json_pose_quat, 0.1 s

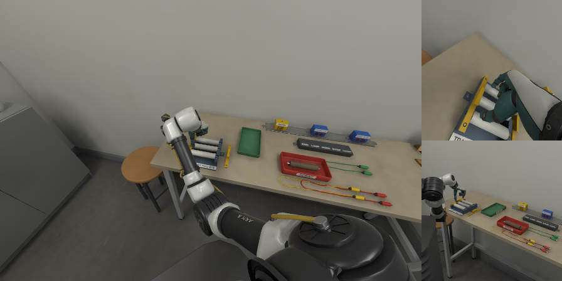R 580 -258 926, 0 0 -100, 73 -68 0, 43, tips 16 7 125, 15 86 125, 6 44 71, -10 41 62, -22 40 56. Base. Head -30 42. Camera 86 -43 1440, 61 -37 -70, -50 -87 2
{"arm": {"position": [0.580, -0.258, 0.926], "rotation": [0.000, -0.916, -0.400, 0.000], "gripper": 0.043, "thumb": [0.016, 0.007, 0.125], "index": [0.015, 0.086, 0.125], "middle": [0.006, 0.044, 0.071], "ring": [-0.010, 0.041, 0.062], "little": [-0.022, 0.040, 0.056]}, "base": [0.000, 0.000, 0.000], "head": [-0.522, 0.734]}

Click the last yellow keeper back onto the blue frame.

{"arm": {"position": [0.548, -0.291, 0.929], "rotation": [0.001, -0.916, -0.401, 0.000], "gripper": 0.042, "thumb": [0.015, 0.008, 0.125], "middle": [0.006, 0.043, 0.074], "ring": [-0.010, 0.041, 0.064], "little": [-0.022, 0.040, 0.057]}}
